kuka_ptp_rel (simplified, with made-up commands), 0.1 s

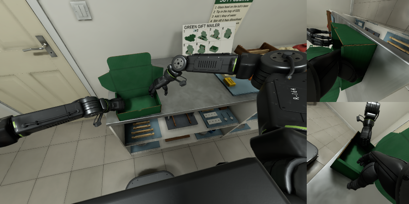R joints 96 46 -110 95 120 -48 -52, 511 -131 84, 2 -3 -100, 7 100 -3, 64, tips 13 4 106, 17 79 106, 4 80 105, -10 82 102, -23 82 89. L joints 75 49 -99 113 43 -36 -19, 521 102 24, 62 13 -78, -3 99 14, 3, tips 11 -30 103, 16 -46 103, 3 -45 104, -10 -45 101, -23 -45 91. Torso joints 710. Base. Head -12 52. Camera 124 -16 533, 60 -13 -79, -21 -98 0

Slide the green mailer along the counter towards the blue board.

R: PTP_REL {A1 3.08, A2 2.83, A3 -2.05, A4 3.85, A5 -4.43, A6 2.01, A7 8.46}
R: GRIP(72.0)
L: PTP_REL {A1 0.28, A2 0.30, A3 -0.12, A4 0.12, A5 0.32, A6 0.22, A7 -0.58}
L: GRIP(0.0)
